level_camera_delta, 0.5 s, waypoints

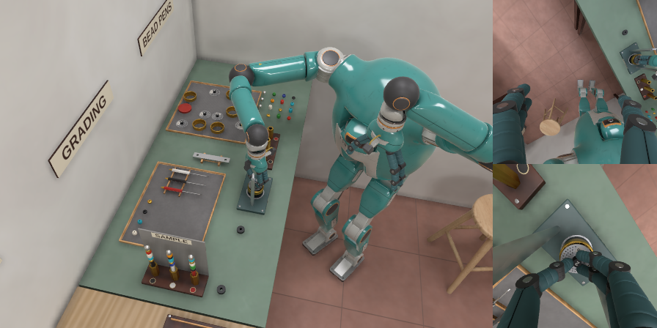R 49 1148 922, 0 100 0, 64 0 -77, 3, tips 0 -11 144, 12 10 146, -12 9 146. L 335 777 679, 0 100 0, -65 0 76, 126, tips 0 75 145, 12 -74 147, -12 -74 147. Base. Camera 1222, 1 75 66, 100 -2 0

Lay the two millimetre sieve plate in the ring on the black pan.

R500520500500500500497t500504498i500497498m500497499 L500500500
